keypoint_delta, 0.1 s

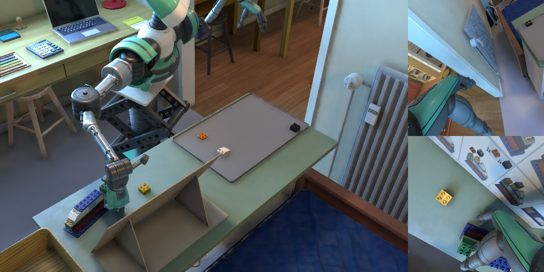R -302 1055 960, -58 56 59, 38 83 -40, 96, tips 15 -8 124, 24 107 124, 6 102 125, -10 40 66, -21 39 59. L 245 905 1933, 0 100 0, -92 0 38, 96, tips 15 12 123, 21 -106 124, 4 -106 125, -13 -107 122, -28 -104 102. Base. Camera 1115, 1 64 77, 100 -1 0

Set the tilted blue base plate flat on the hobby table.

R499491502507525489497490502t500512500i500489501m500489500r500500500l500500500 L500500500 B500500500
